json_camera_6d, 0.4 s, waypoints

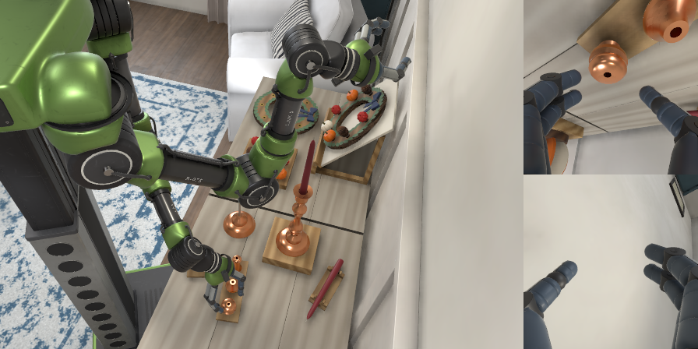R 273 -271 873, 69 -47 55, -59 -81 4, 70, tips 0 -44 145, 12 43 147, -12 43 147. L -96 370 1238, 21 85 48, 80 -43 42, 60, tips 0 39 146, 12 -38 147, -12 -38 147. Base. Camera 1279, 5 -65 -76
{"right": {"position": [0.273, -0.271, 0.873], "rotation": [-0.427, 0.350, 0.834, -0.586, -0.810, 0.040], "gripper": 0.070, "thumb": [0.000, -0.044, 0.145], "index": [0.012, 0.043, 0.147], "middle": [-0.012, 0.043, 0.147]}, "left": {"position": [-0.096, 0.370, 1.238], "rotation": [-0.564, -0.300, 0.770, 0.800, -0.431, 0.418], "gripper": 0.060, "thumb": [0.000, 0.039, 0.146], "index": [0.012, -0.038, 0.147], "middle": [-0.012, -0.038, 0.147]}, "base": [0.000, 0.000, 0.000]}

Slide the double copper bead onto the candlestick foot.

{"right": {"position": [0.273, -0.271, 0.873], "rotation": [-0.427, 0.350, 0.834, -0.586, -0.809, 0.041], "gripper": 0.070, "thumb": [0.000, -0.045, 0.145], "index": [0.012, 0.043, 0.147], "middle": [-0.012, 0.043, 0.147]}, "left": {"position": [-0.102, 0.393, 1.266], "rotation": [-0.563, -0.300, 0.770, 0.801, -0.430, 0.417], "gripper": 0.060, "thumb": [0.000, 0.039, 0.146], "index": [0.012, -0.038, 0.147], "middle": [-0.012, -0.038, 0.147]}, "base": [0.000, 0.000, 0.000]}
